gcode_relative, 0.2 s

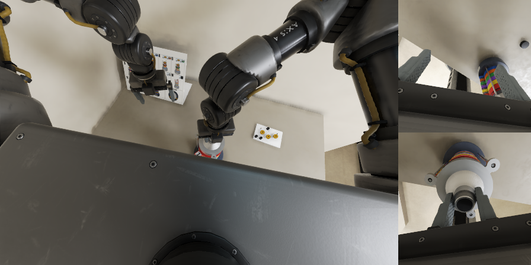R 294 -3 276, 0 0 -100, 29 -96 0, 35. L 401 240 317, 0 0 -100, 29 -96 0, 110. Base. Camera 108 12 751, 39 8 -92, 20 -98 0

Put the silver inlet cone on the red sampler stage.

T1 G91 G1 X0.2 Y0.2 Z-5.3 A0.0 B0.0 C0.0 S0.4
